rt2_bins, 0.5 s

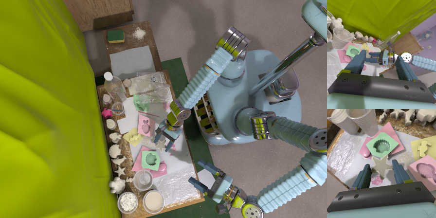R 537 164 70, 46 46 -76, 61 -78 -10, 57. L 441 315 252, 65 -73 -22, -52 -64 57, 78. Camera 562 266 1118, -7 -25 -97, -97 25 0

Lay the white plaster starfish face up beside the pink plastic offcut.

0 125 120 147 179 177 118 118 128 128 128 128 128 128 43
